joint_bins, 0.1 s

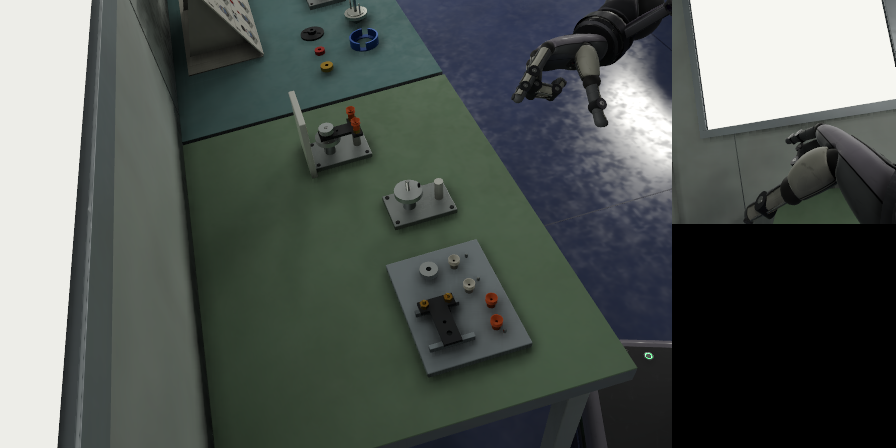R joints 138 56 73 135 34 25 -30, 402 71 371, 12 94 -32, 92 2 40, 61, tips 13 -11 103, 13 89 104, 5 37 62, -9 34 56. Torso joints 670. Base. Camera 516 628 817, 19 -65 -74, -98 -12 -15

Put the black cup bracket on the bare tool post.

127 121 123 121 136 127 118 194 128 128 128 128 128 128 128 128 128 128 128 128 128 128 128 128
